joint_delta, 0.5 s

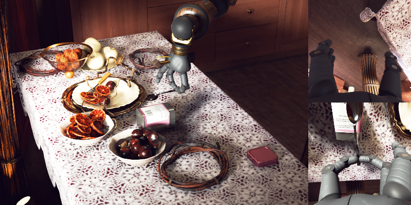R joints 5 49 96 42 -100 130, 460 -531 115, -1 -12 -99, -59 -80 10, 1, tips 0 -12 130, 23 82 143, 0 6 130, -23 91 139. L joints 50 0 59 0 -109 90, 699 237 194, 0 0 -100, 0 -100 0, 126, tips 0 76 145, 23 -74 147, 0 -74 147, -23 -74 147. Torso joints 796. Camera 1909 55 931, -79 -37 -48, -41 91 -2

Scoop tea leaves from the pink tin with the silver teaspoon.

R311606654682671716499t500504497i500501500m500496498r500500500 L500500501499500500500
